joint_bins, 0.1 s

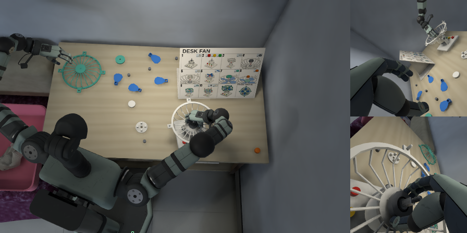R joints 130 31 -11 84 -41 -52 -86, 487 -299 137, -1 3 -100, 4 100 3, 44, tips 12 10 105, 20 68 106, 5 65 106, -9 34 55. L joints 134 76 65 87 61 -56 -123, 463 332 312, 14 -37 -92, -33 86 -39, 52, tips 12 -7 104, 20 -72 105, 5 -72 105, -8 -34 55. Torso joints 700. Base. Camera -70 -347 1580, 36 9 -93, 37 -93 5

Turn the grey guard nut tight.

141 127 123 151 141 162 146 87 128 128 128 128 128 128 128 128 128 128 128 128 128 128 128 128 128 128 128 165 128 128 128 128 128 128 128 128 128 128 128 128 128 128 128 128
